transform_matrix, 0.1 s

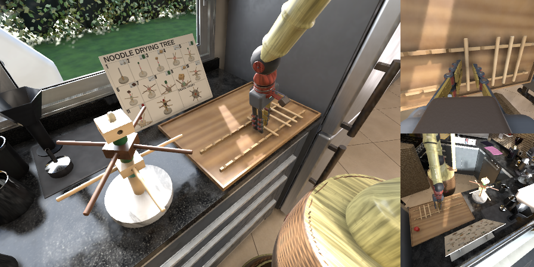R 476 -143 35, 1 -23 -97, 6 -97 23, 28. Camera 115 404 536, 61 -43 -67, -58 -81 -1
matrix: 0.998 0.059 0.015 0.476 0.061 -0.971 -0.232 -0.143 0.001 0.233 -0.973 0.035; gripper: 0.028

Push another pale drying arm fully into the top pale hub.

matrix: 0.998 0.059 0.015 0.476 0.061 -0.971 -0.231 -0.143 0.001 0.232 -0.973 0.035; gripper: 0.000
